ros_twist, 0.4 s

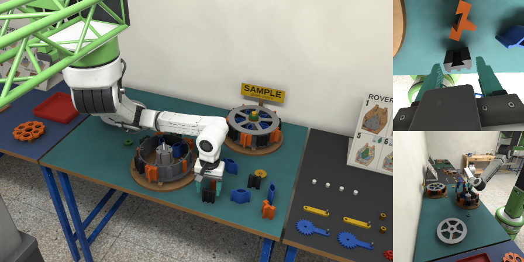R 532 -237 64, 0 0 -100, 19 -98 0, 59. Base. Camera -287 -543 984, 73 32 -60, 40 -92 0

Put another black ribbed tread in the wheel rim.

twist: {linear: {x: 0.000, y: 0.000, z: -0.042}, angular: {x: 0.00, y: 0.00, z: 0.00}}
gripper: {position: 0.033}
cmd_vel: {linear: {x: 0.000, y: 0.000}, angular: {z: 0.000}}
